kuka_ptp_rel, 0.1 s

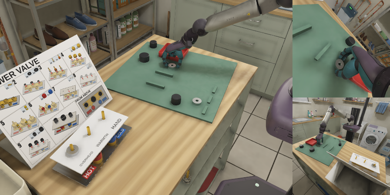R joints 54 72 58 86 105 -24 -168, 650 -120 886, 0 0 -100, 97 26 0, 42, tips 15 18 124, 24 76 125, 7 76 125, -10 40 66, -21 39 59. Torso joints 742. Base. Camera 117 830 1577, 45 -62 -64, -81 -59 0

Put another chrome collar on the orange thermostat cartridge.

GRIP(35.8)
SET_thumb({thumb_x 0.0, thumb_y 1.3, thumb_z 0.0})
SET_index({index_x 0.0, index_y -1.1, index_z 0.0})
SET_middle({middle_x 0.0, middle_y -1.6, middle_z 0.0})
